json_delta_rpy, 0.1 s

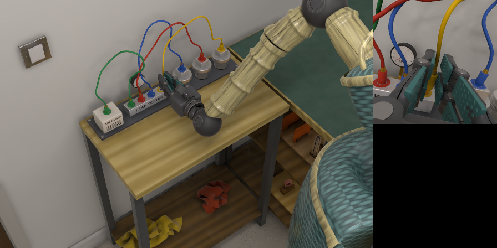R 801 257 101, 96 29 -6, 29 -96 -1, 12. Camera -449 558 1389, 62 -18 -76, -31 -95 -2

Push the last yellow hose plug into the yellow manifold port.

{"arm": {"position": {"x": 5.2, "y": 1.5, "z": -0.7}, "rotation": {"roll": -0.1, "pitch": -0.3, "yaw": -0.1}, "grip": 0.00}}
